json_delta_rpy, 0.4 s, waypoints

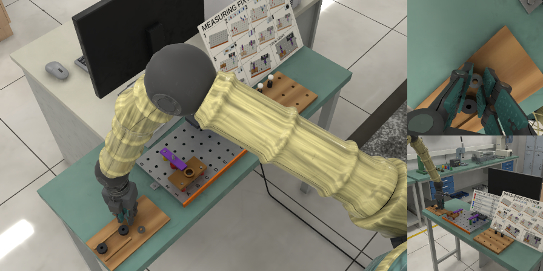R 768 -196 34, 0 0 -100, -98 -19 0, 18. Camera 274 266 1212, 28 -54 -79, -91 -42 -3

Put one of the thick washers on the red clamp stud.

{"arm": {"position": {"x": -25.9, "y": -127.5, "z": 61.5}, "rotation": {"roll": 0.0, "pitch": 0.1, "yaw": -18.5}, "grip": 0.00}}
